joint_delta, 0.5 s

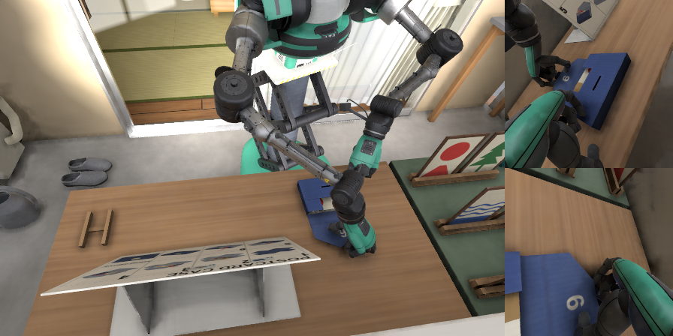R joints 80 44 -84 70 77 -55 -2, 626 -256 3, -17 -16 -97, 86 45 -22, 29, tips 16 16 107, 16 77 107, 6 44 75, -10 40 66, -22 39 60. L joints 78 20 -89 96 54 -54 29, 467 -111 24, -2 1 -100, -59 81 2, 29, tips 16 -16 107, 16 -78 107, 7 -43 75, -10 -40 66, -22 -39 60. Torso joints 217. Base. Camera 756 -620 695, -53 30 -79, 48 88 2

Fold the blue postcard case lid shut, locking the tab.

R533439536374617343415499t499500500i500500500m500501499r500500500l500500500 L500495497492505496495502t500500500i499496503m500500500r501499500l501500500 B500500500
